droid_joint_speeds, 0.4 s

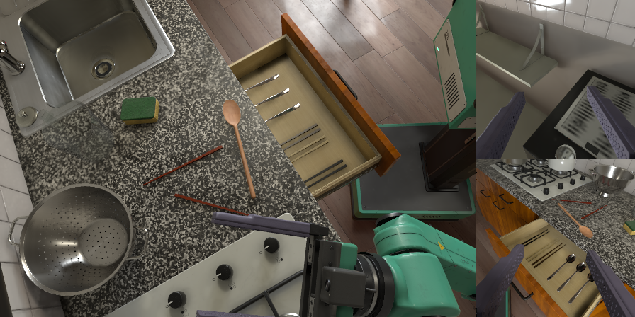R joints 57 65 -10 89 -57 97 -41, 406 -209 418, 27 84 -48, 96 -29 3, 80. L joints 70 79 -29 95 61 -17 30, 555 457 636, 90 -7 43, 13 99 -11, 80. Torso joints 613. Camera 484 466 970, 15 -33 -93, -99 -4 -15

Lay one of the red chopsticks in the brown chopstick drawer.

[-0.02, 0.00, 0.03, 0.01, 0.00, 0.00, 0.00, 0.00, 0.27, -0.13, -0.75, -0.18, -0.76, 0.90, -1.24, 0.00, 0.002]
